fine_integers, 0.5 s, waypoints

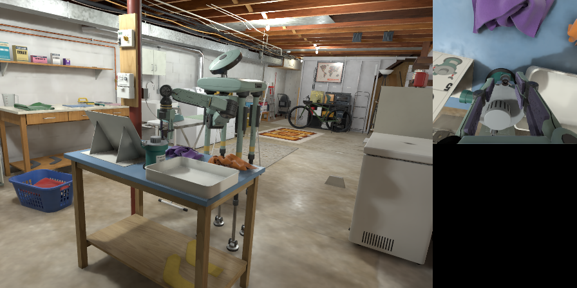R 711 -20 167, 0 0 -100, -17 99 0, 41. Base. Camera 1850 999 478, -83 -50 -22, -53 85 5
71136,-1976,16732,2685,-31281,-3,4134,0,0,0

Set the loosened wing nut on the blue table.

71150,-1934,16741,17218,-26301,99,4135,-9,20,0
